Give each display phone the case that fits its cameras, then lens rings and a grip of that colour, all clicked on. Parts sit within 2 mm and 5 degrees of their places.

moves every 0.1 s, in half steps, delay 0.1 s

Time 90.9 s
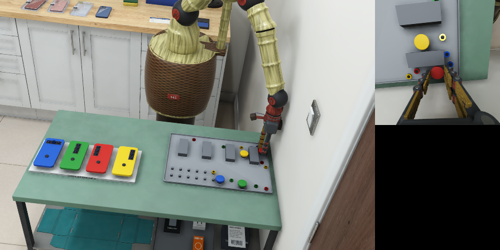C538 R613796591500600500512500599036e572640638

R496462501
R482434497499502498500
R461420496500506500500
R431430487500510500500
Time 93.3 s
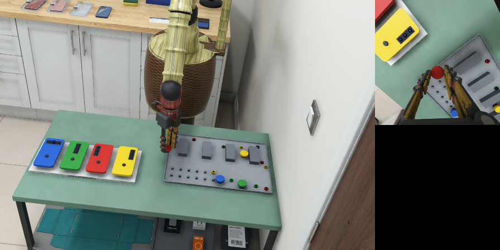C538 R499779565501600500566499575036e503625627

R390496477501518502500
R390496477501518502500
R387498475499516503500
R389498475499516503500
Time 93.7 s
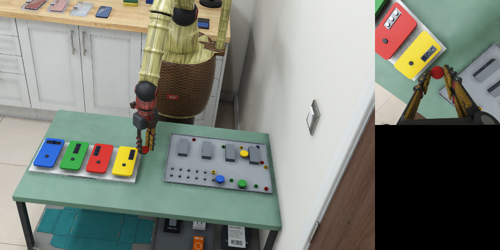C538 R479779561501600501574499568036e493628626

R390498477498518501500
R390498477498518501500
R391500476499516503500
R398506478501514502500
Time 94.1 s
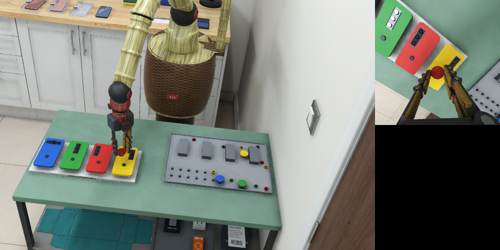C538 R455780555501600500582499558036e480634624

R410510481501514502500
R437516489499510503500
R467514494499506503500
R491508499
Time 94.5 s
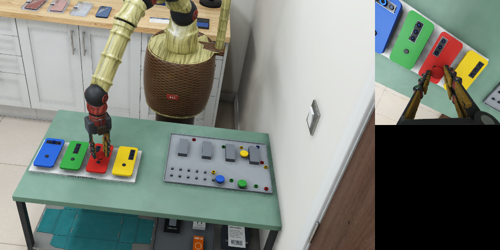C538 R436782551501600501587499550036e470642622

hold
hold
hold
hold
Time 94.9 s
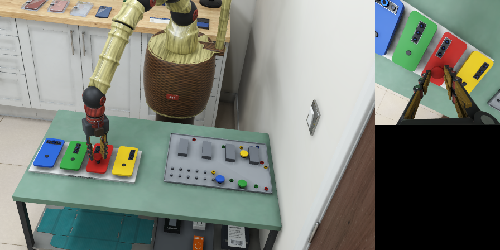C538 R435784551500600500587500549036e470644621

hold
R504496501
hold
hold
hold
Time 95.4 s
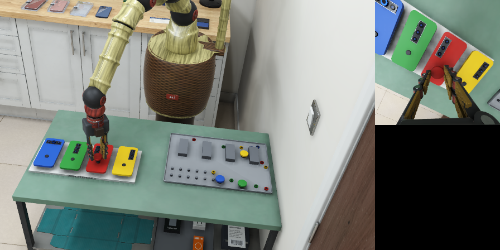C538 R435784551500600500587500549036e470644621

R503504503
R503512503
R503516503
R503514501
R503512503
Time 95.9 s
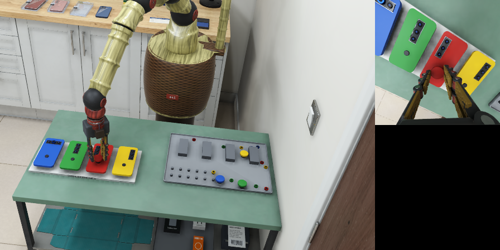C538 R435787551500600501587500549036e469646621

R504510505
R504516507
R505522509500500500500
hold
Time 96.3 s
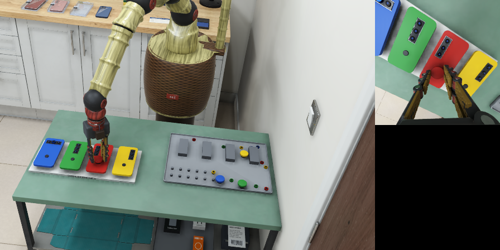C538 R435788551500600500587500549036e469647620

R504522507
hold
hold
R504512505
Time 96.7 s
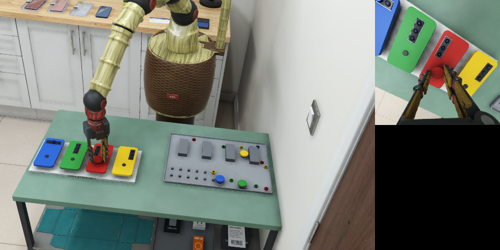C538 R435788551500600500587500549036e469647620

R503504503500500500510
R503502503
hold
hold
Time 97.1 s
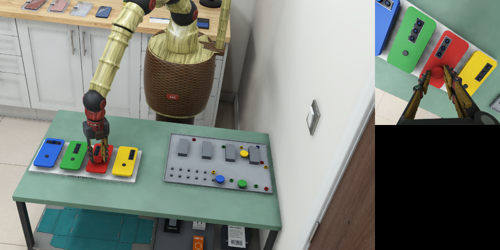C538 R435788551501600501587499549036e469647620

hold
R501492504
R501490504
R501478504
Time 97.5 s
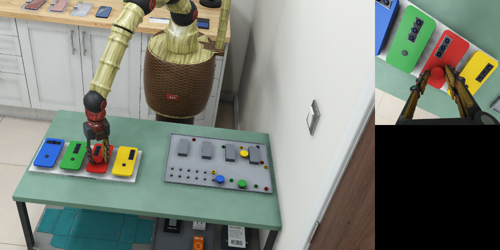C538 R436789551500600500587500549046e469647620

R509462503500502500478
R542452512500506500500
R578456525500512500500
R603470532500516500500
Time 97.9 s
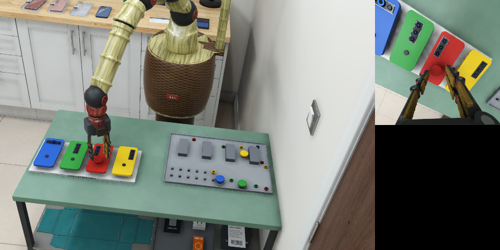C538 R438783552500600500588500547045e472641622

R614484535500518500500
R616496534502518499500
R614498535501518497500
R612498535501518497500
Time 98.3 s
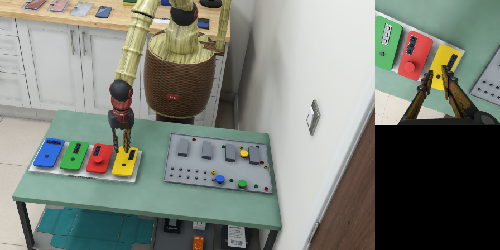C538 R464779559499600500594501535024e487630626

R612498535499520498500
R614496535499520498500
R615498537501518497500
R612498535501518497500
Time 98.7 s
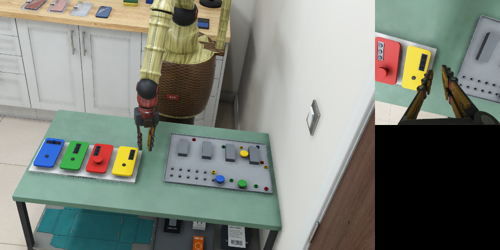C538 R485779565499600499597501523024e497625628

R612498533499518498500
R612496535499518498500
R612496535501518497500
R612496535501518497500
